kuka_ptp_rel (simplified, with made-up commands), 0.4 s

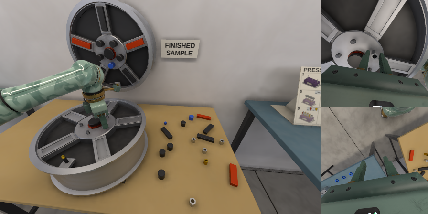R joints 115 84 -76 116 162 -147 94, 390 -421 282, 1 0 -100, 0 100 0, 50. L joints 89 72 -67 109 134 -126 -136, 463 389 184, 0 0 -100, -59 -80 0, 27. Torso joints 236. Base. Head 21 34. Camera 193 32 528, 77 30 -56, 37 -93 0

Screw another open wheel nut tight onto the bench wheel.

R: PTP_REL {A1 -0.03, A2 0.02, A3 0.00, A4 -0.03, A5 -0.05, A6 0.04, A7 -0.09}
L: PTP_REL {A1 4.76, A2 -1.18, A3 -1.42, A4 0.90, A5 5.26, A6 -4.31, A7 8.14}
